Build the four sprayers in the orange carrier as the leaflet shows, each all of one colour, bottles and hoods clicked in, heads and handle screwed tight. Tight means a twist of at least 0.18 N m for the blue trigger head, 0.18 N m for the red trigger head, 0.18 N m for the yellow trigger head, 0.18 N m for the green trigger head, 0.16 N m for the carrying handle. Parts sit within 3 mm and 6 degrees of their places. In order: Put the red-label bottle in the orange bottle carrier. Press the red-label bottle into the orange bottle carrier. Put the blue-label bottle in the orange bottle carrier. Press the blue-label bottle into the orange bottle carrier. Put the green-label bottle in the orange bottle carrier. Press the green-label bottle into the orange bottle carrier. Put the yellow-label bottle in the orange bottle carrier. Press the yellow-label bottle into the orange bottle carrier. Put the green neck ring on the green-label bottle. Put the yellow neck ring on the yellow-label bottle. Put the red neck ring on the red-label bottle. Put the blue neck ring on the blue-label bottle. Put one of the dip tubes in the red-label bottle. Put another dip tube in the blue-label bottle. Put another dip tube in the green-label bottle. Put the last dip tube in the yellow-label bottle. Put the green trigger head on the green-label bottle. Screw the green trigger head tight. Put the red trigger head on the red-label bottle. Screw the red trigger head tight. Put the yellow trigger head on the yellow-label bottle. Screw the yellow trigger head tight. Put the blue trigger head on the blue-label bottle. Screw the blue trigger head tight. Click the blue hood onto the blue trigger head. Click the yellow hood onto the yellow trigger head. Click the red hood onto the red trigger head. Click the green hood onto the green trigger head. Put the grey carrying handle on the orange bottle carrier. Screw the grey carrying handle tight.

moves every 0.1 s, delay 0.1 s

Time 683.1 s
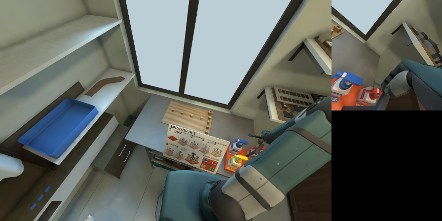C552 R651692331511599489567501574000t514541623i518550625m506546561e596561289

R507500461500508500500i499483492
R494500461500507499500t503515494
R482501465500505499500i503483492
R471500475500501500500t506511496i502487494m500501499
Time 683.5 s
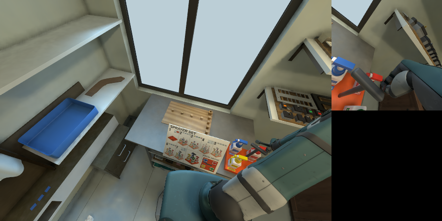C552 R654692316510599488575500566000t510543622i517549625m506545562e598560282

R464501485499498500500t505503499i502496498m500501498
R463501499500495500500t504499500i501500500m500500501
R464501512500493500500i501499500m500499503
R471501525500491501500t504506498i501492497m500499505
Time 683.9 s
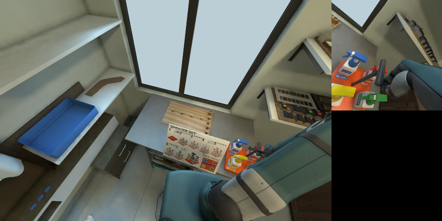C552 R641693310511599488574500568000t511542623i518550625m506546561e594556281

R479501533500490501500t504513495i502485494m500499503
R493501538500491500500t504516494i502483492m501500500
R505500539500493500500t504515494m500500498
R518500535t505511496i498491495
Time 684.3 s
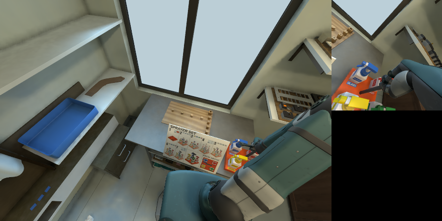C552 R632693322513599490564500577000t512547621i522543623m507544565e590556287

R528500527t507508498
R535500515500503500500t508510497i502489495m500501499
R538500502500505500500t508512496
R535500488500507500500t509512496i502490495
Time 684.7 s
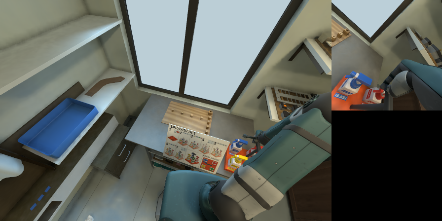C552 R643693332512599489563501578000t508547621i518543623m506545563e593560290

R530500476501508500500t508503500i500498499m500499501
R520500467501509499500m500499502
R508500461500508499500t508500501i500501500m500500501
R495500461500506500500t507498501i501503501
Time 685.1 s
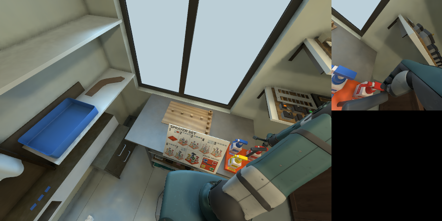C552 R655693325511599489571500570000t508547621i518544623m506545564e598562286

R483500465500505500500t506497501m500500501
R472501474500502500500i501503501m500499502
R465501484499499500500i500503501m500499503
R462501498499495500500t506503499i501495498
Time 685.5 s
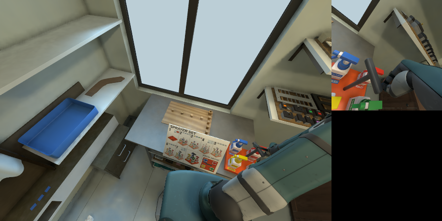C552 R649693311510599488576500565000t509546621i519545623m506544565e597558281

R464500509499493500500t506509497i501491496m500500501
R475500516500493500500t506512496i501488495m500501498
R486501517500495500500t506510496i499492496m500500497
R493501514500496501500t505508497m500500497
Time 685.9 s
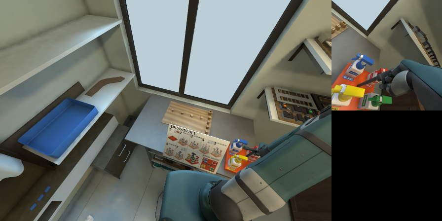C552 R635693313512599489570500571000t511550620i521541622m506544567e593555283

R497500510t507501501i500499499m500500499
Rt507497503i500505502m500501497
Rt506493504i499510504m500500499
Rt506495503i500508504m500499502
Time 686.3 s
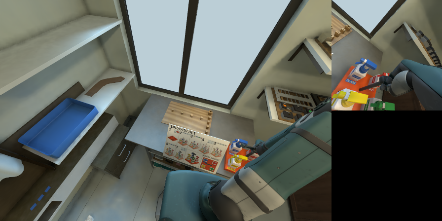C552 R633693317511599489568500574000t508550620i519539621m506545564e591556285

Rm500499504
Rt505494503i500510504m500500504
Rm500500505
R502499499m500500505
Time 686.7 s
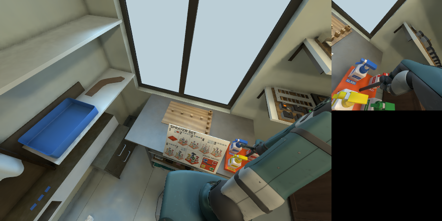C552 R633693317511599489568500574000t508547622i519542623m506544567e591556285

R503496496500501500500i500509503m500499505
R504488495t504495501
R503481495500501500500t504494501i502507502m500500502
R504485499499499499500t503490502i501511503
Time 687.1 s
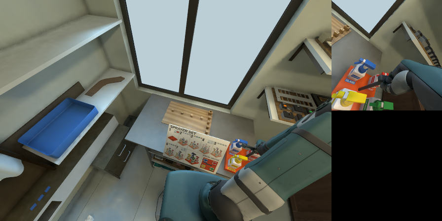C552 R634691315511599489568500573000t508547622i519545624m506543573e590554283

R507494503499497498500t502481502i500521504m500500501
R509500506498496498500t502476501i500527503m500500501
R509501507498495497500t502481500i499524501
R509500507498495497500t502490500i497516499
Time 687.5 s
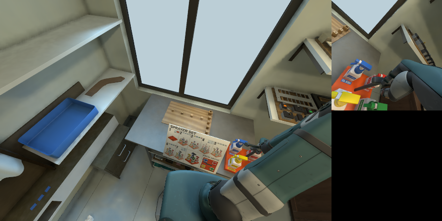C552 R636687316514598487566500575008t511529624i520561628m506543574e588552282

R508500506498495497500t502496500i498506498
R509500506498495497500t502499500i498500498
R509500507498495497500
R508501506498496498500
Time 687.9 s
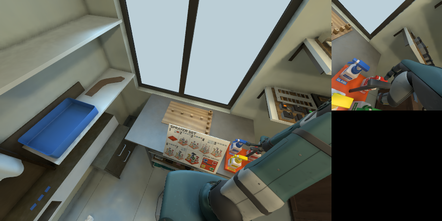C552 R640687319519597485561500580025t513520624i517574626m506543574e589553283

R507501505498496498500i499500500
R504500503
Rt502501501i499500500
Ri499500500
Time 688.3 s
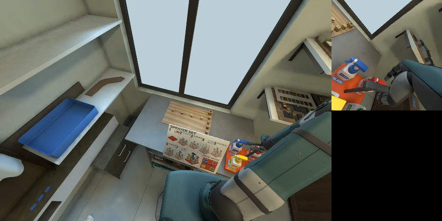C552 R643688321523596484556501583025t514519624i516574625m506543574e590554284

hold
R500501500
R500506500500499499500
R500511500
R500514500499499499500
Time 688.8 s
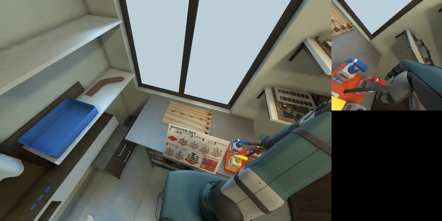C552 R643688321524596484556500583024t515520625i515574625m506543574e591555285

R500513500
R499509500
R499503500500500500500
hold
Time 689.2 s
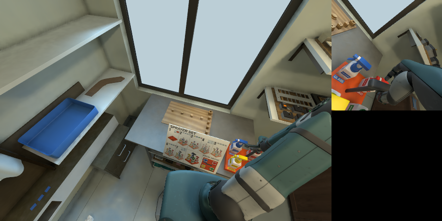C552 R643693321524596484555500583024t515520625i515574625m506543574e594559287

R500500500t500505500i500496500
hold
Rt500505500i500495500
Rt500505500i500495500
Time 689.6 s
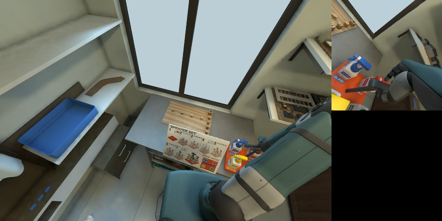C552 R643694321524596484555500583018t516524625i515571625m506543574e594559287

Rt500505500i500495500
Rt499500500i500495500
Ri500495500
Ri500495500
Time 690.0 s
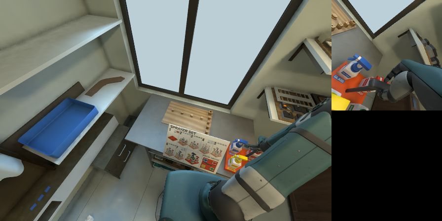C552 R643694321524596484555500583013t515526625i515565625m506543574e594559287

Ri500497500
Rt501508498i501495498m500500499
Rt501513497i501490497m500500497
Rt501510498i501493498
Ri501493498m500500497
R501500500502504502500t501510497i501491497m500500497
R502500500504509505500t502512497i502489497m500500497
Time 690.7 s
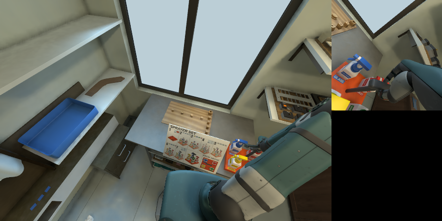C552 R643694321524596484555500583011t514528624i516562625m506544571e594559287

R502499499506512507500t502511497i501491497m500500497
R502499499506513508500t503513497i501490497m500500497
R502500499507514508500t504515496i501488496m500500497
R502499498507515507500t506517496i502486496m500500497
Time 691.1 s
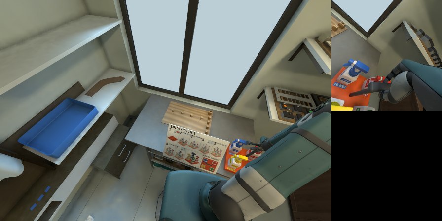C552 R643694321512599489569500573011t511527624i516562625m507544567e594559286

R502500498508515507500t508519495i502485495m500500497
R502500498508515506500t509520494i502484494m500501498
R502500497508515506500t511520494
R502500497508514506500m500501499
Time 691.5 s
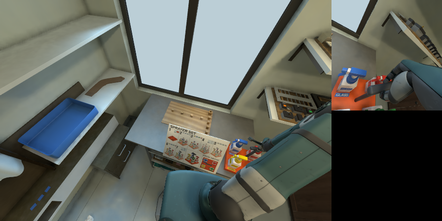C552 R643694322501600499583500556010t508528624i516561625m507544563e595559286

R502500497507513505500
R501500497507511504500t514520495i502485495
R501500497504507502500
R501500498502503501500
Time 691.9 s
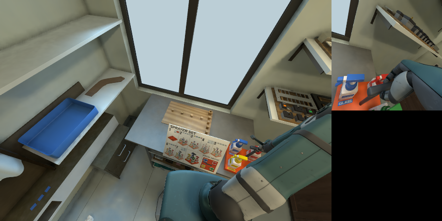C552 R643694321496599510591500542011t508528624i516562625m507545563e596559285

Rt516520495
Rt513516496i501488496
R501500499498497499500t505506499i500495499
R500500500495492498500t500499500i500501500
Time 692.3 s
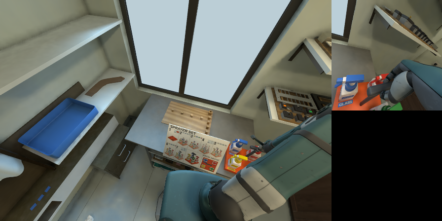C552 R644694321496599510591500542011t508528624i516562625m507545563e596559285

R500499500493489497500t500497500i500503500
R500499500492488496500t500495500i500505500
R500499500493488496500t504491500i500511500m500499505
R499499501494490496500t505494500m500498507
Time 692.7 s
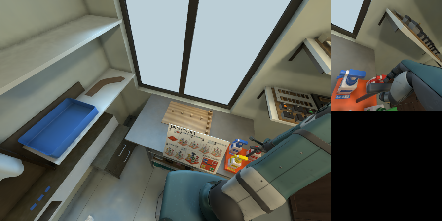C552 R644693321500600499583500556017t508524624i516566625m507545563e595558285

R499500501497494497500t505497500i499505500m500498508
R500500500499498499500t503500500m500500506
R500500500t502501500
Rm500501502
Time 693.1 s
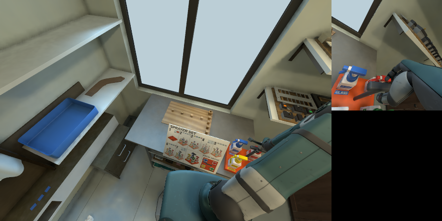C552 R644693321504600495579500562025t514519624i515574625m507543572e595558285

hold
Rm500500501
R500499500
R499489499
R499479499t501495500i500505500
R498477499t501489500i500511500
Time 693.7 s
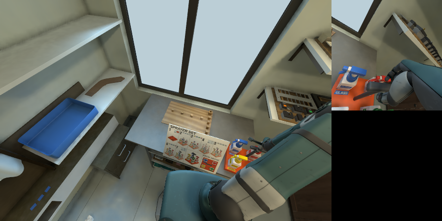C552 R643692321503600495579500562024t514520624i515574625m507544574e593557284

R498481498500501500500
R497480498501501501500i500505500
R495477497501502501500
R492477495501502501500
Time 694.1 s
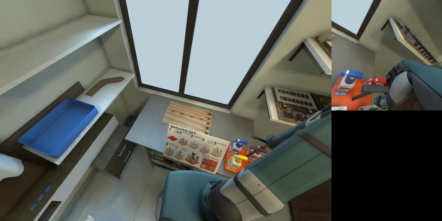C552 R642683320503600496579500561039t515510624i515584625m507544574e587551280

R491479493501503501500
R491484493501503501500
R491489494501503501500
R492491495501502501500
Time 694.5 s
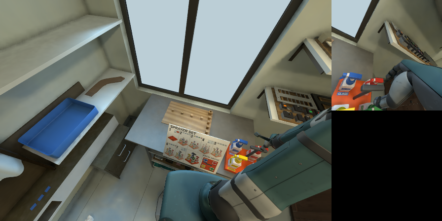C552 R639674318502600498581500558040t515509624i515584625m507544574e580545275

R494490496501502501500
R495488496501502501500
R495488496
R497492498
